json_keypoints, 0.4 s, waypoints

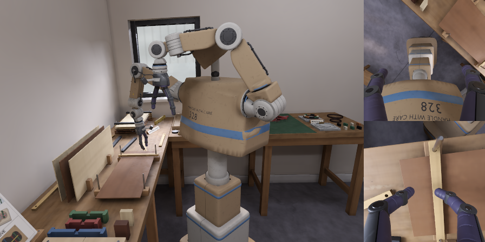R 110 -557 93, -10 9 -99, 77 64 -2, 35, tips 0 -26 146, 0 26 147. L 280 -51 465, 0 0 -100, 0 -100 0, 126, tips 0 75 146, 0 -74 147. Base. Camera 793 728 688, -59 -75 -29, -78 63 -5
{"right": {"points": [122.7, -568.1, 211.4, 89.0, -574.8, 93.2, 131.3, -539.7, 92.0], "thumb": [0.0, -25.8, 146.3], "index": [0.0, 25.8, 147.0]}, "left": {"points": [280.0, -50.8, 585.4, 279.6, -123.7, 465.3, 279.5, 22.4, 465.5], "thumb": [0.0, 74.6, 146.0], "index": [0.0, -74.1, 146.5]}, "base": [0.0, 0.0, 0.000]}

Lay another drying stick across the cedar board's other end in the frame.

{"right": {"points": [74.3, -651.9, 208.7, 41.7, -650.5, 90.0, 94.7, -637.1, 88.2], "thumb": [0.0, -26.5, 146.2], "index": [0.0, 25.2, 147.0]}, "left": {"points": [279.8, -52.4, 585.4, 279.4, -125.1, 465.2, 279.3, 21.0, 465.6]}, "base": [-0.1, -0.2, 0.000]}
